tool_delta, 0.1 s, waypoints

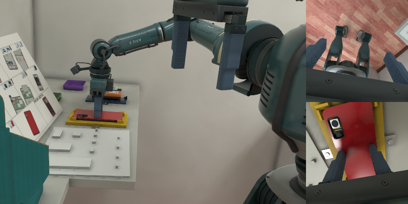R -153 387 1032, -1 100 0, -3 0 100, 46. L 76 99 467, 0 100 0, -45 0 90, 110. Camera 421, 2 31 95, 100 -8 0

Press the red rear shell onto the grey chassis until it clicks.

R499500521500498501500 L501503500500500500500
